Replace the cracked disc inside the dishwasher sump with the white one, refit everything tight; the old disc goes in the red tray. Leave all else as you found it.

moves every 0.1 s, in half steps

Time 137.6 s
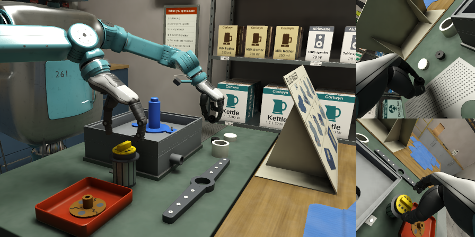C515 R472555420500600500588500453068t515505624i523588626m506588625e389506390 L536572521508599514412500547012t516473624i515435625m507456567e493523599

L537512500535500482500
L537512497535500482500
L534514497535500482500m500499499
L533516499535500479500
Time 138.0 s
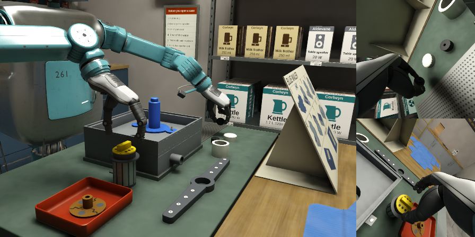C515 R472555420500600500588500453068t515505624i523588626m506588625e389506390 L544574522520590539412499547013t516473624i515435625m507456566e497524588

L530516499534502480500
L524518499530502485500
L520520500521500487500
L514524500514500492500
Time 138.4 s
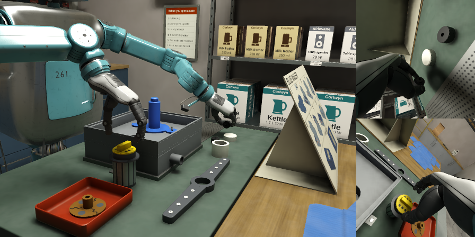C515 R472555420500600500588500453068t515505624i523588626m506588625e389506390 L549577522529579554412500547013t516473624i515435625m507455566e498526579

L506528500507500496500
L501522499504500499500
hold
hold
